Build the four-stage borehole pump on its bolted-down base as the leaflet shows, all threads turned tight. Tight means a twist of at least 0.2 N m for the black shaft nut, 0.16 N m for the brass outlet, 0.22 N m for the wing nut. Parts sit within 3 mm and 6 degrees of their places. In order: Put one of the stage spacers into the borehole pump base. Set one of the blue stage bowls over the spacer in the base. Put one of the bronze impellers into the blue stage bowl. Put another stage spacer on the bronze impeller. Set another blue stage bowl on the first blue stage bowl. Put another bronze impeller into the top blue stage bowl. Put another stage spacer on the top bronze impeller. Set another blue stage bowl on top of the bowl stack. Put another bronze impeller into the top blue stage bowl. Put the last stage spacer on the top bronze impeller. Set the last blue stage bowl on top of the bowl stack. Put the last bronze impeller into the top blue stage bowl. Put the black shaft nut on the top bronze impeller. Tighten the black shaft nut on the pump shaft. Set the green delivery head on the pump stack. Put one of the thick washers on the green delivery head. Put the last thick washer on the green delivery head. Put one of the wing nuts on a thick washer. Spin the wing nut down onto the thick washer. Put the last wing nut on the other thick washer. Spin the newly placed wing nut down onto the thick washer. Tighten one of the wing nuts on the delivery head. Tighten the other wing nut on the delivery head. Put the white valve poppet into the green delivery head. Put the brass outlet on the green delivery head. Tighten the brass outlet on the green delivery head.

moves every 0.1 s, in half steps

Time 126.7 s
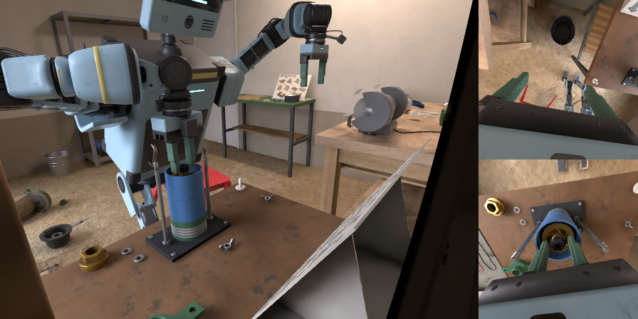C519 R464556400500600500550500587036e392503373 L562517496500600499432499427110e539469569

R500502500500460500500
hold
hold
R500500500500532500500
R500500500500580500500e500492502
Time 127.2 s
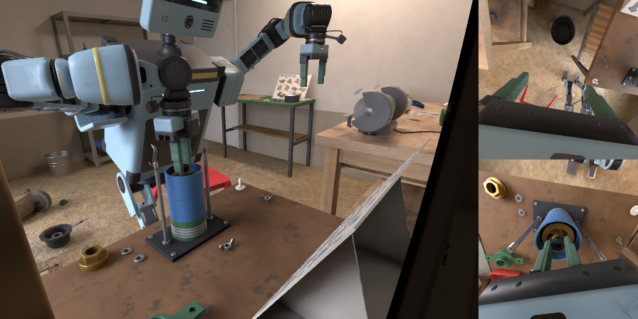C519 R464556400500600500542500591024e392504373 L562517496500600499432499427110e539469569

R500502500502608500500
R500502500502614500500e496486502
R500500500502614500500
R500500500502616498500
R500500500502616498500e498494502
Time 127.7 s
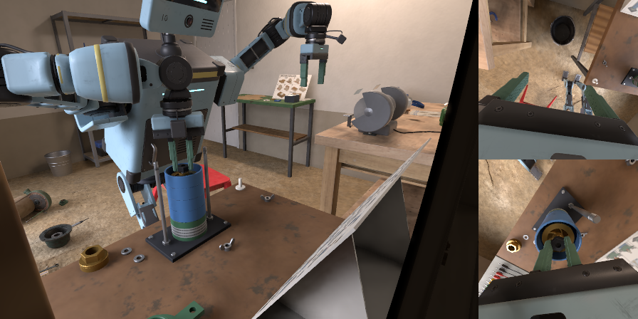C519 R464556400500600500600500510024e392501373 L562517496500600499432499427110e539468569

R500500500502614498500
R500500498502616498500e494488502
R500500498502618498500
R500500498502620498500e498488504
R500500498500622498500
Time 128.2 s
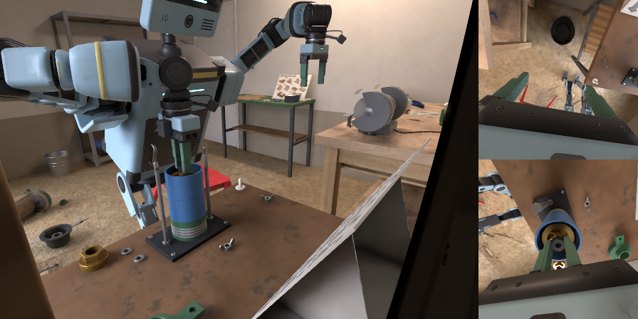C519 R464556400500600500555500417024e392498374 L562517496500600499432499427110e539469569

R500500498500622498500e496484504
R500500498500620498500
R500500498500620498500
R500500498500620498500e498488504
R500500498500622498500
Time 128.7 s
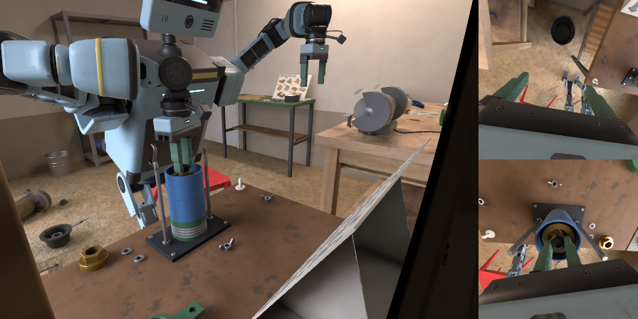C519 R464556400500600500448500414024e392494375 L562517496500600499432499427110e539469569

R500500498500622498500
R500500498500620498500e496484504
R500500498500620498500
R500500498500620498500e498482506
R500500498500622498500
